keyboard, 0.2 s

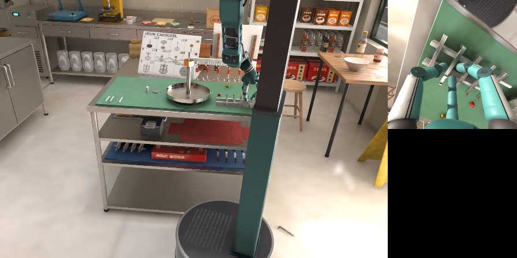R 332 697 1620, 0 100 0, -100 0 7, 22, tips 0 -20 153, 16 10 152, -17 10 152. Base. Camera 1558, 2 49 87, 100 -4 0

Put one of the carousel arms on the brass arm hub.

> f9 x5 thumb 0 2 -1 index -3 -2 -1 middle 3 -2 -1
